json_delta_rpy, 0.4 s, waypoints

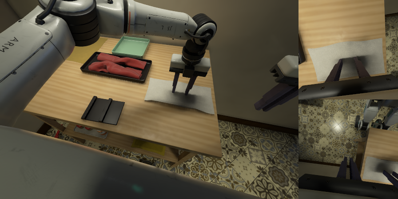R 430 -295 103, 0 0 -100, -1 100 0, 11. L 503 -35 21, 1 0 -100, 1 -100 0, 47. Base. Head 14 54. Camera 141 18 423, 56 14 -81, 25 -97 0

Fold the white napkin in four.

{"left": {"position": {"x": -1.0, "y": -0.6, "z": -7.7}, "rotation": {"roll": 0.4, "pitch": 0.6, "yaw": 0.0}}}
